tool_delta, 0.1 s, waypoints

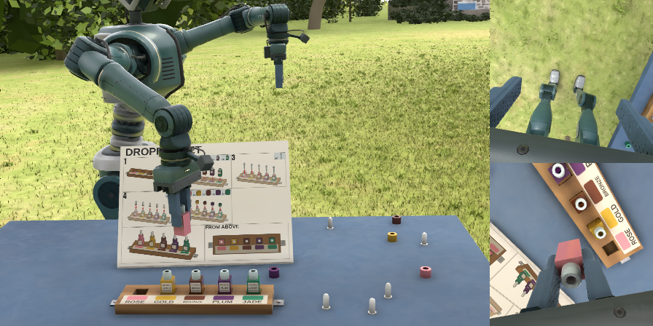R -154 442 1256, 1 100 0, -46 1 -89, 25. L 99 262 2006, 0 100 0, -8 0 -100, 110. Base. Camera 612, -1 25 97, 100 4 0

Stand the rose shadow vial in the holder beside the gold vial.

R464538539500500481491 L500500500 B499500500
